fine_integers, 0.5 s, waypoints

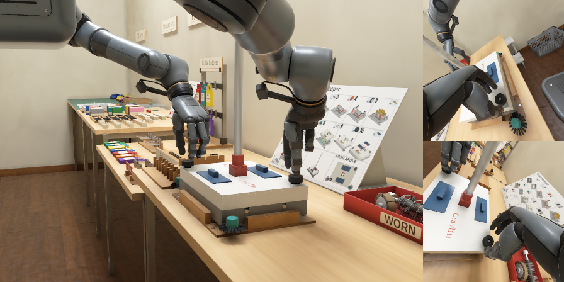R 546 -92 939, 0 -1 -100, 43 90 -1, 41, tips 16 18 123, 26 76 124, 6 75 125, -13 40 66. L 390 135 938, 0 0 -100, -25 97 0, 41, tips 17 -18 123, 26 -75 125, 6 -75 124, -13 -40 67. Base. Camera 84 -846 1130, 34 92 -16, 94 -35 0
54628,-9170,93925,6984,30627,-200,4078,1613,1799,12324,2616,7556,12427,560,7498,12467,-1311,4026,6637,38959,13484,93823,-3934,31156,-29,4054,1657,-1783,12331,2607,-7484,12486,560,-7491,12405,-1312,-4046,6676,0,0,0

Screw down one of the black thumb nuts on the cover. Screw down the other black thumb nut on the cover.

50739,-15969,99796,7320,30572,-91,4086,1576,1764,12319,2586,7547,12428,560,7527,12395,-1337,4086,6573,39601,19856,99658,-6202,30886,99,4089,1669,-1771,12332,2647,-7546,12484,560,-7472,12403,-1323,-4027,6649,-3,0,0
